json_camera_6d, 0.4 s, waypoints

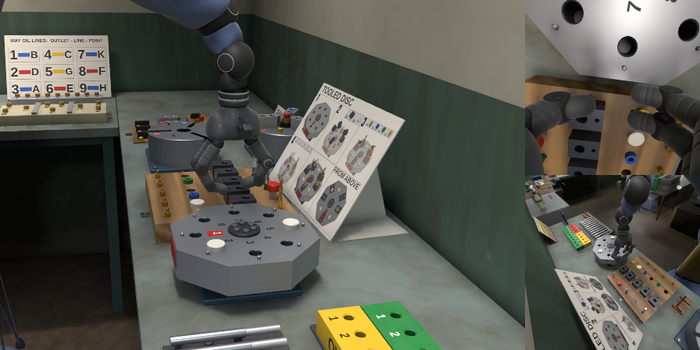R -61 29 1226, -3 95 32, -95 8 -31, 34, tips 0 -29 159, 15 28 160, -15 27 160. Camera 1356, 3 -94 -33
{"arm": {"position": [-0.061, 0.029, 1.226], "rotation": [0.319, 0.313, -0.895, -0.947, 0.080, -0.310], "gripper": 0.034, "thumb": [0.000, -0.029, 0.159], "index": [0.015, 0.028, 0.160], "middle": [-0.015, 0.027, 0.160]}}

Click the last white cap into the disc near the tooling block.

{"arm": {"position": [-0.136, 0.040, 1.312], "rotation": [0.728, 0.249, -0.638, -0.684, 0.220, -0.695], "gripper": 0.034, "thumb": [0.000, -0.028, 0.158], "index": [0.015, 0.028, 0.160], "middle": [-0.015, 0.028, 0.160]}}
